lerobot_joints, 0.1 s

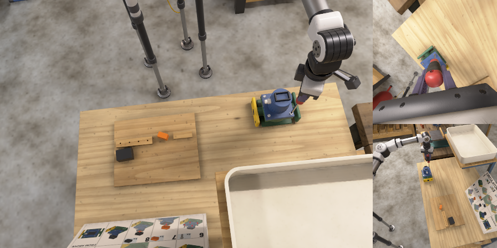R joints -45 106 95 63 75 92 -63, 867 144 232, 2 2 -100, 70 -71 0, 31. Torso joints 670. Base. Camera 1072 -254 995, -34 6 -94, 43 90 -9
{"j1.pos": -44.7, "j2.pos": 105.9, "j3.pos": 94.9, "j4.pos": 62.9, "j5.pos": 74.8, "j6.pos": 92.3, "j7.pos": -62.7, "grip.pos": 29, "t1.pos": 670.0, "forward.pos": 0.0, "left.pos": 0.0, "turn_left.pos": 0.0}

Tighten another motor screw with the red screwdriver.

{"j1.pos": -44.9, "j2.pos": 104.4, "j3.pos": 93.1, "j4.pos": 63.0, "j5.pos": 76.3, "j6.pos": 93.3, "j7.pos": -30.9, "grip.pos": 20, "t1.pos": 669.8, "forward.pos": 0.0, "left.pos": 0.0, "turn_left.pos": 0.0}
